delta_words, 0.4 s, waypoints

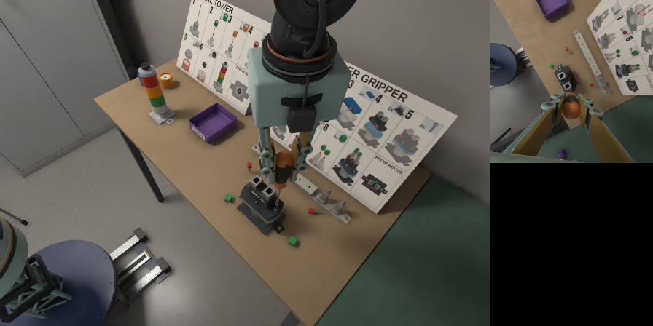R 66 441 310, 1 100 0, 99 -1 12, 31. Base. Camera 687, -1 80 60, 100 1 0

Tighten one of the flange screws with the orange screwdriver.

R left 2 down 2 ccw 33 close 31 B499500500
